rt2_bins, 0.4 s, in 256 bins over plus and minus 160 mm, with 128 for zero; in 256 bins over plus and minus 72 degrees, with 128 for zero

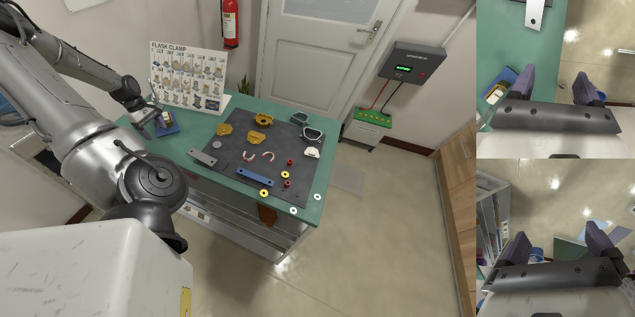R 479 -335 299, 0 0 -100, 0 -100 0, 94. L -88 644 152, 26 -19 -95, -59 -81 0, 67. Base. Head 83 53. Camera 169 74 675, 7 60 -80, 99 -12 0

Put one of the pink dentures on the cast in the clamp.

0 128 128 128 128 128 128 0 210 104 120 129 129 83 73 128 128 128 128 128
